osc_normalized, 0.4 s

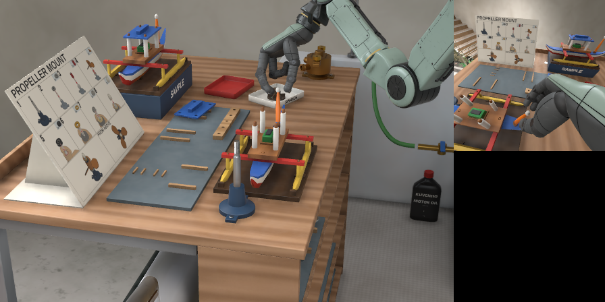R 605 -156 158, -19 46 -86, 98 5 -19, 29, tips 20 32 149, 31 80 150, 8 81 150, -13 48 80. Base. Camera -31 1499 804, 39 -82 -42, -91 -42 -1

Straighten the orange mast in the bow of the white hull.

[0.000, 0.000, 0.000, 0.000, 0.000, 0.000, 0.77, -0.005, 0.038, 0.000, 0.000, -0.045, 0.001, 0.000, -0.037, 0.000, 0.000, 0.000, 0.000, 0.000, 0.000, 0.000]
